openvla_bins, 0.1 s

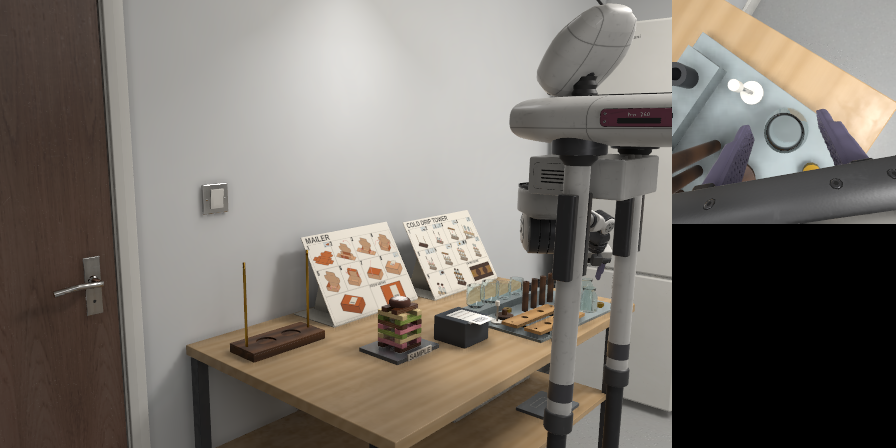R 864 179 2126, 1 83 56, 100 -1 -1, 68. Base. Camera 1419, -1 -99 -17

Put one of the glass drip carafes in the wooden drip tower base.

128 136 129 126 130 128 64 128 128 128
